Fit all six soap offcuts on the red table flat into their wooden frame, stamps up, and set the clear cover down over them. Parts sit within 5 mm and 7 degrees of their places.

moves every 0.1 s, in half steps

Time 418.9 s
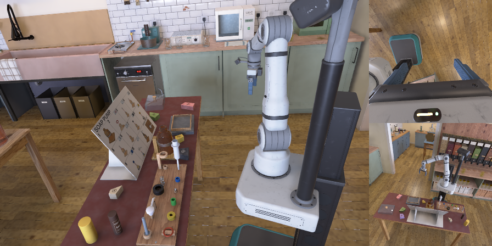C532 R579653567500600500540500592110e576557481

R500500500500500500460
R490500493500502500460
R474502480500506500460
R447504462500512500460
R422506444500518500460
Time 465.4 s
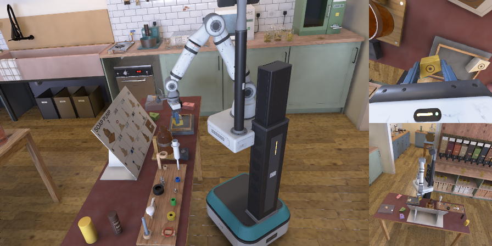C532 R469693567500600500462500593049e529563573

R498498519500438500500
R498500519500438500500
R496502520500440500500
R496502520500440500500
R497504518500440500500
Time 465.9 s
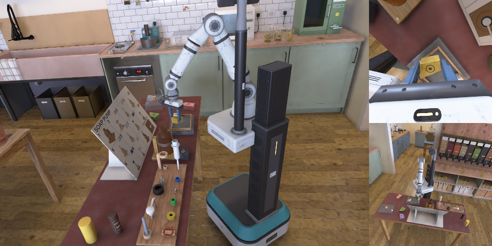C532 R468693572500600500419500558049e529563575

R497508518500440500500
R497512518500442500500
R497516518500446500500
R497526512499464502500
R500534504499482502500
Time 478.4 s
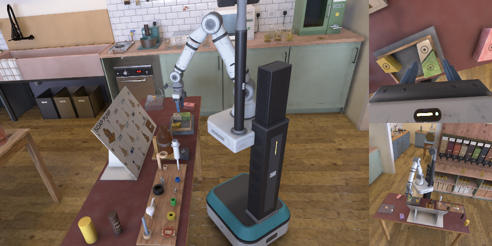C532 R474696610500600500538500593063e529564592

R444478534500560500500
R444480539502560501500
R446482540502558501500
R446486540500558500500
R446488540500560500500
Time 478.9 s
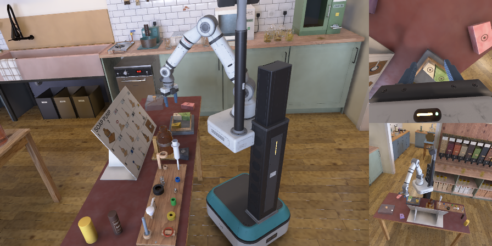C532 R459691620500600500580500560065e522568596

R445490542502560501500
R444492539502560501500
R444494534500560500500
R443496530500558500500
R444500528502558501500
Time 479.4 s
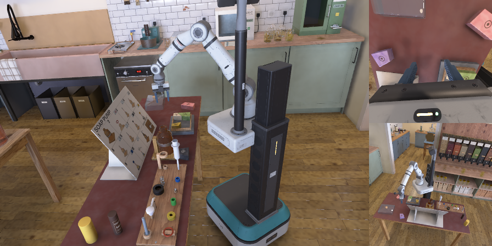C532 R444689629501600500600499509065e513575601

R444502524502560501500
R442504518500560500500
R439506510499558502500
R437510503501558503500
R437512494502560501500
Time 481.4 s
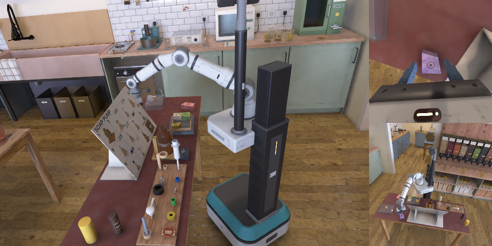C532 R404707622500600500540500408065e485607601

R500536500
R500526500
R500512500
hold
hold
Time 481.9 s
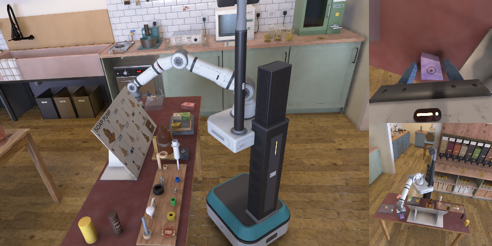C532 R404713622500600500540500408065e483610601

R500500500502502501476
hold
R501500498500500500500
hold
hold
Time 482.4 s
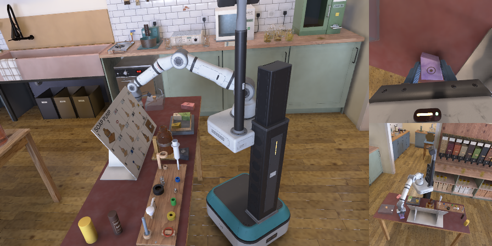C532 R404713622500600500539500408047e484610601

hold
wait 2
R502480501
R507458503500496500500
R533442519500484500500
R563440536500468500500
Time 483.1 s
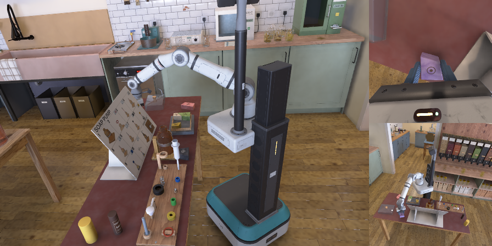C532 R407706624500600500544500410047e487605601

R585446546500454500500
R596456544500444500500
R595466532501440498500
R589472521499440497500
R580476506499440497500
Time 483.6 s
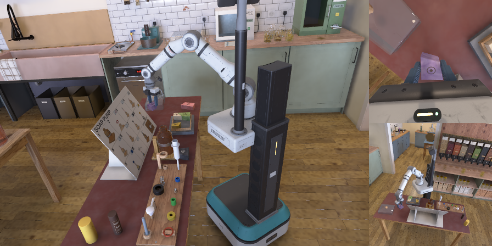C532 R428696633499600500578501437047e503585604

R574478495500440500500
R566482483500440500500
R559484475500440500500
R554486467501440498500
R551486459501440498500
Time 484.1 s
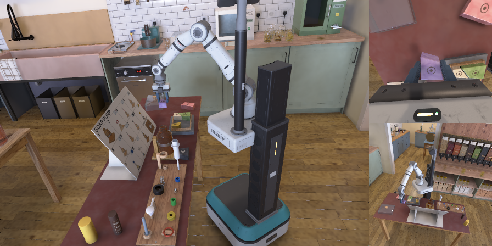C532 R447691629500600500600500493047e515574600

R546488450498438499500
R542492444498438499500
R540494439500440500500
R537494435500440500500
R534496432498440499500
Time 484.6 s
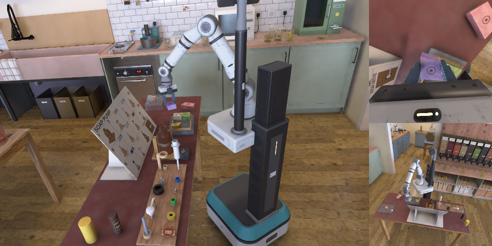C532 R459689614500600501588500548047e524567592

R532498431498440499500
R533500429500440500500
R533502429500440500500
R533504429498442499500
R534506432498442499500
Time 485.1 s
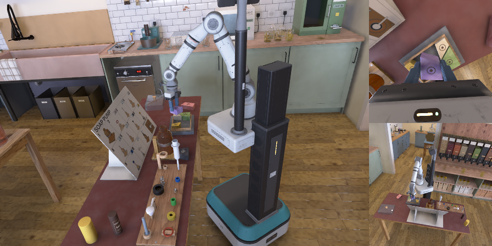C532 R466689597500600500554500584047e531563584

R535508435500440500500
R539508436500440500500
R538510442500442500500
R536514452498448499500
R524528471499466497500
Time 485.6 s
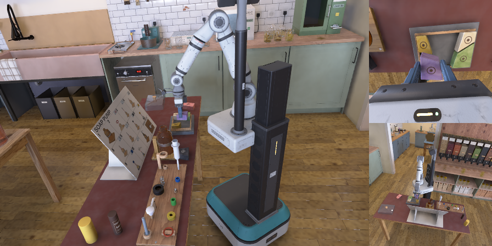C532 R477692579499600500499500600047e536560578

R512536488501484498500
R503526497
hold
hold
hold
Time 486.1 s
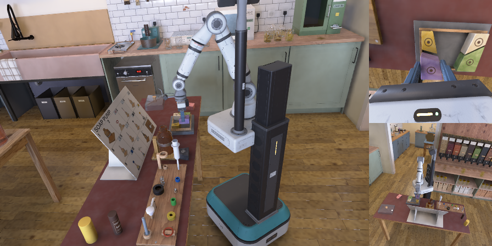C532 R479697578500600500491500600047e532562578

R500500500
R499504497499500502500
R499508497
R498510499
R500510500
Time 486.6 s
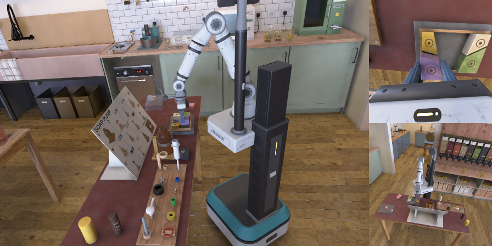C532 R478698577499600500491500600047e531562577

R500510500
R500510500
R500510500
R500510500
R500510500
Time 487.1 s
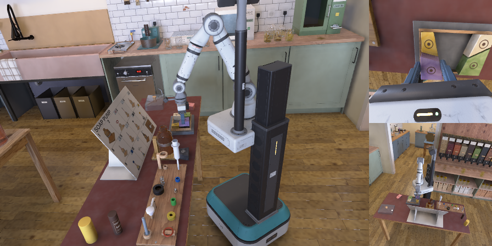C532 R478701577499600500492500600047e528563577

R500512500
R500512500
R500510500
R500510500
R501510498
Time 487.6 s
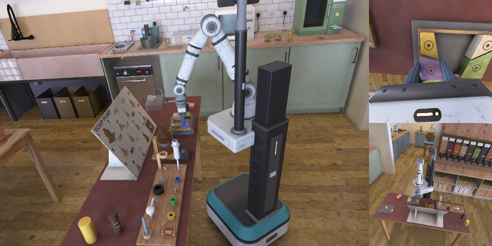C532 R478704577499600500492500600047e526565577

R501510498
R501510498
R501510498
R501508498
R501506498
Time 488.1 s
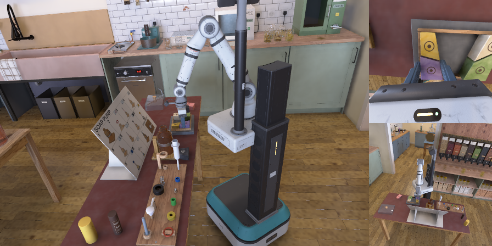C532 R478707577499600500492500600047e523566577

hold
R500500500
hold
hold
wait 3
R501500498500500500510
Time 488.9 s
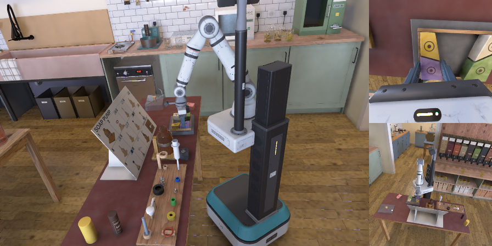C532 R478707577499600500492500600047e523566577

R501500498498500499508
hold
hold
R500492500
R500474500
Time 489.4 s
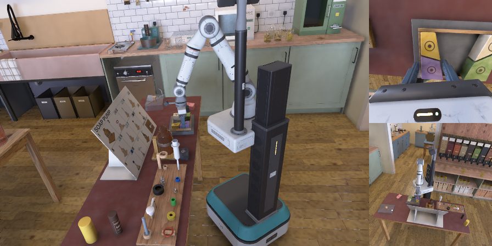C532 R479706577500600499492501600055e523566577

R502456490500494500500
R508444466502480501500
R515442441502464501537
R522454420500450500500
R527468412498444499500
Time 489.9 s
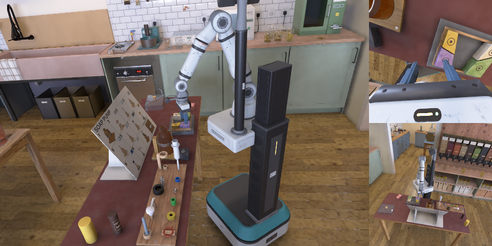C532 R481694566499600500468500595059e537560573

R529478408498442499500
R530484406500442500500
R528490405501442498500
R521496407499442497500
R513502405498442499500
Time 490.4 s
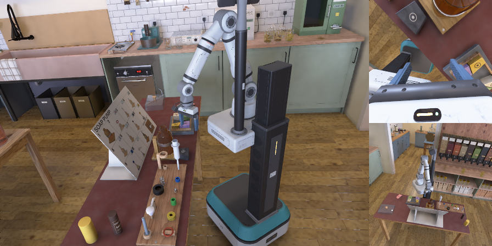C532 R489690539500600500421500561092e542559565

R504506406498442499500
R491510405498442499500
R478520405498444499500
R466534413498448499500
R465542430500458500500
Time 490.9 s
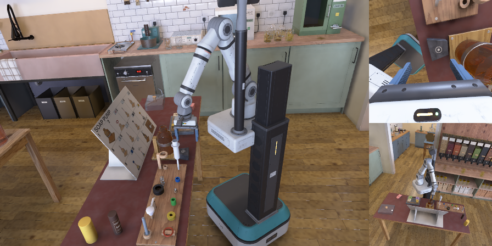C532 R484695515500600500401500515092e534564552

R478546460500476500500
R491538485
R498520499497498501500
hold
hold
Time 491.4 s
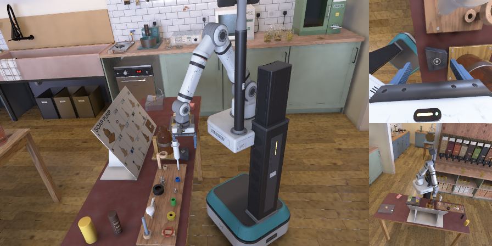C532 R482702511500600500400500508092e528569546

hold
R496514500500502500500
R491528500
R489538500
R493540501
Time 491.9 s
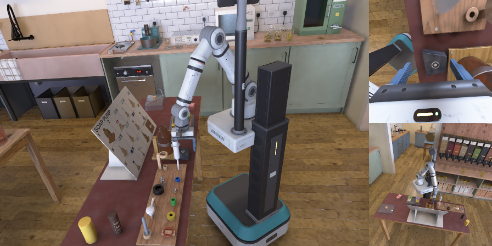C532 R481707511500600500400500509092e525572544

R497536501
R500528500
R500516500
hold
hold
R500498500500500500462
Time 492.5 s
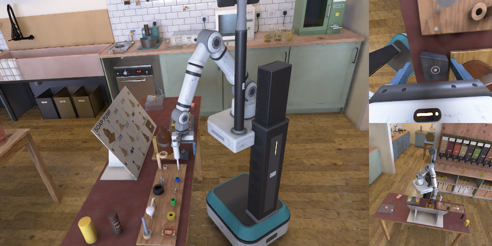C532 R480713512500600500400500509092e521575541

hold
hold
hold
hold
hold
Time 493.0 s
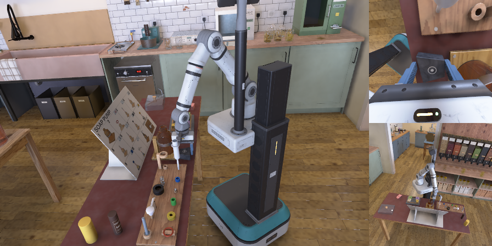C532 R480713512500600500400500509065e521575541

hold
hold
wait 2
R504480500
R508456501500504500500
R515428515500518500500
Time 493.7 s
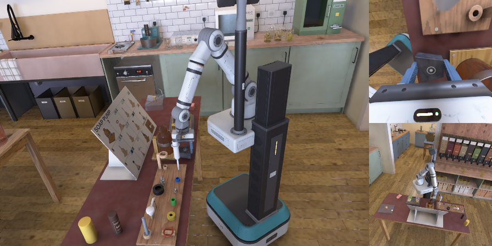C532 R481710511500600500400500509059e524573543

R516414533500534500500
R514426548500550500500
R512450553500558500500
R504470556501560498500
R497478557503560499500
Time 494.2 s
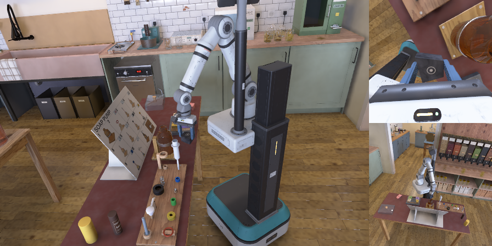C532 R484692523500600499414500552059e536563556

R491484557502562501500
R489488556500562500500
R488492558500560500500
R488494558500560500500
R491494557502560501500
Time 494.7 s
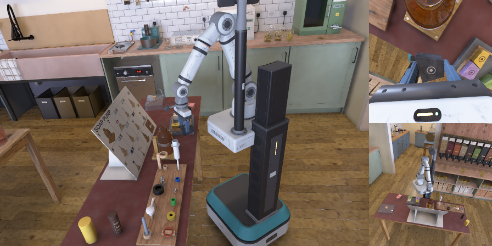C532 R481689538500600499455501589059e538561563

R493494556503560499500
R497496557500560500500
R499496558500562500500
R501496557500562500500
R500496555502560501500
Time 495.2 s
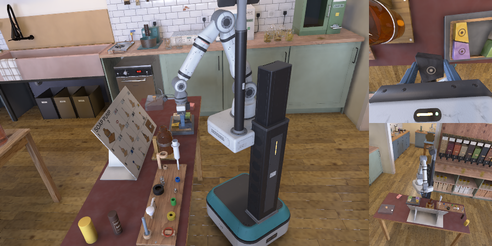C532 R480688554500600499510501599059e540559570

R499498556502560501500
R501498557500560500500
R499500556500560500500
R499500556501560498500
R499502556501562498500
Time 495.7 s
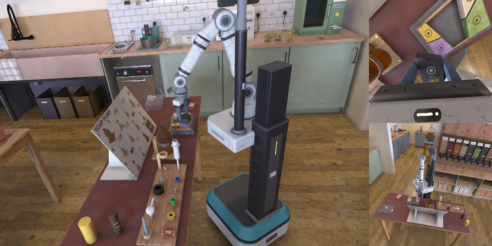C532 R480688569500600500561500579059e541559575

R499502556500562500500
R502504555502560501500
R502504555502560501500
R499506556500560500500
R499508556500560500500
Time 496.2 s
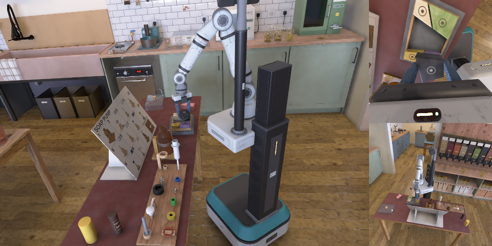C532 R481690584500600499594500533059e540559580

R500512555502558501500
R501514548502552501500
R502526531500536500500
R500534515500518500500
R500526504
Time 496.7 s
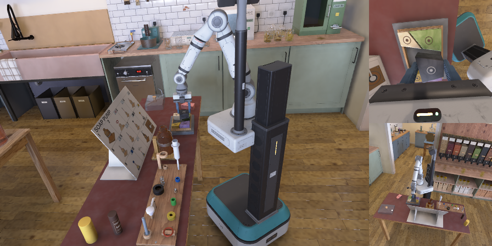C532 R481695594500600500600500495059e535561584

hold
hold
hold
R498500499
R497504501
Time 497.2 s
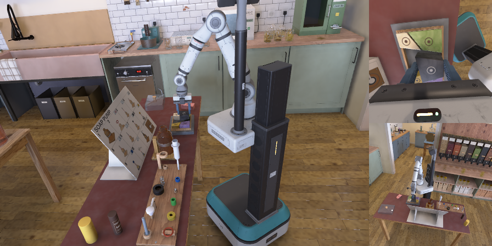C532 R481697594500600500600500495059e534561584

R497508501
R500510500
R500510500
R500510500
R500510500
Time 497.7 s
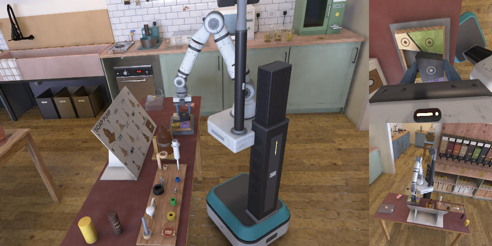C532 R480699594500600500600500495059e531563585

R500510500
R500510500
R500510500
R500510500
R500510500
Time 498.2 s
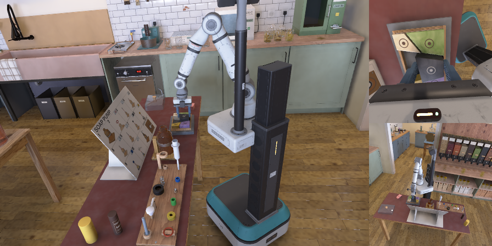C532 R480702594500600500600500495059e528564585

R500510500
R502510501
R503510499
R504508500
R504508500
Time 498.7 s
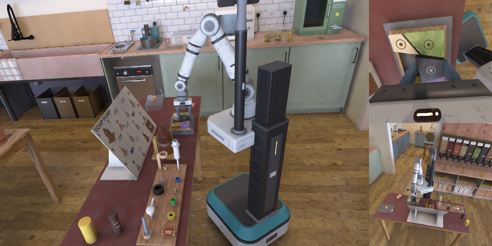C532 R481705594500600500600500495059e526565586

R504508500
R504508500
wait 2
R500500500
hold
R500500500500500500510
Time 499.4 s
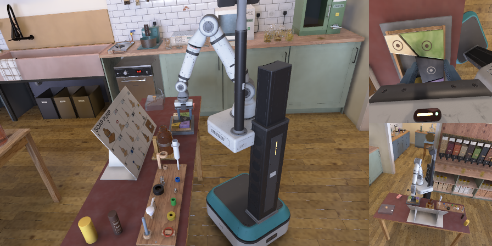C532 R482707594500600500600500495059e525566586

R500500500500500500508
hold
hold
R500496500
R500482500
